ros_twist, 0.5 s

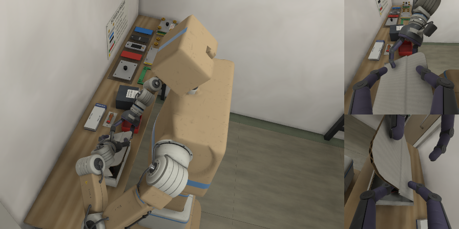R 296 -68 113, 35 74 -57, 85 0 53, 24, tips 0 -19 145, 0 21 146. L 282 -21 186, 8 -78 -62, -100 -10 0, 64, tips 0 41 146, 0 -40 146. Base. Camera 18 675 1242, 4 -65 -76, -97 -21 13

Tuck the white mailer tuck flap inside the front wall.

right_twist: {linear: {x: 0.000, y: 0.001, z: 0.000}, angular: {x: 0.00, y: 0.00, z: 0.00}}
right_gripper: {position: 0.040}
right_thumb: {thumb_x: 0.000, thumb_y: -0.018, thumb_z: 0.002}
right_index: {index_x: 0.000, index_y: 0.014, index_z: 0.000}
left_twist: {linear: {x: -0.002, y: -0.001, z: -0.001}, angular: {x: 0.00, y: 0.00, z: 0.00}}
left_gripper: {position: 0.065}
left_thumb: {thumb_x: 0.000, thumb_y: 0.000, thumb_z: 0.000}
left_index: {index_x: 0.000, index_y: 0.000, index_z: 0.000}
cmd_vel: {linear: {x: 0.000, y: 0.000}, angular: {z: 0.000}}
